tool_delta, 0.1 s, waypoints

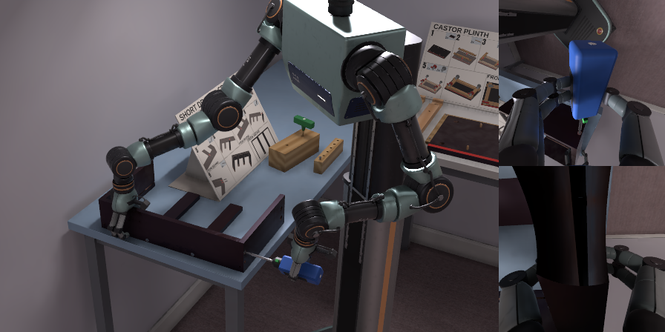R -347 1262 1761, 1 100 0, -45 1 -89, 35, tips 0 -27 129, 12 26 131, -12 26 131. L 131 1203 1524, -5 92 40, -40 35 -85, 36, tips 0 31 147, 12 -22 143, -12 -21 143. Base. Camera 1270, 0 51 86, 100 0 0

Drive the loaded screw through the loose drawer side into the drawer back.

R507494520501500500501t500500500i500500501m500500500 L494503498506498499484t500455475i500526492m500526492 B499500500
